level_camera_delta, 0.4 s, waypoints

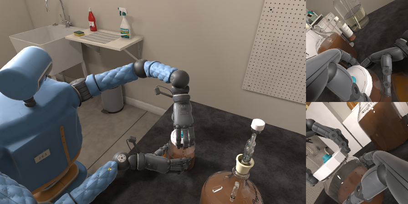R 82 646 567, 73 18 66, 68 -2 -74, 95, tips 17 -3 125, 29 110 121, 6 108 124, -18 105 121. L 89 567 577, 0 100 -1, -11 1 99, 78, tips 17 1 124, 28 -90 126, 6 -97 125, -17 -93 121. Camera 722, -1 57 82, 100 2 0

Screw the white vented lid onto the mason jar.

R501500505501495501485t501531502i507488504m498481503r492490502 L494508499501511501485t501463498i499514500m500511499r500506500
